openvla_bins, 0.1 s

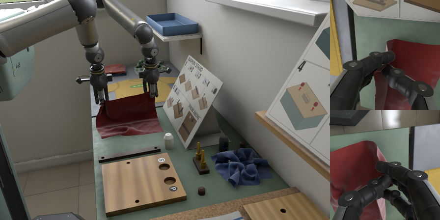R -288 -44 1371, 0 78 63, -23 -61 76, 0, tips 0 0 143, 23 -4 144, 0 12 151, -23 -5 144. L -62 -72 1398, 0 78 62, 23 60 -76, 0, tips 0 4 144, 23 5 144, 0 -11 150, -23 -29 147. Base. Camera 662, -6 -90 -43

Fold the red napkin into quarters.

130 135 122 127 129 130 0 128 128 128 128 128 128 128 128 128 128 128 128 130 136 119 127 129 129 0 128 128 128 128 128 128 128 128 128 128 128 128 128 128 128
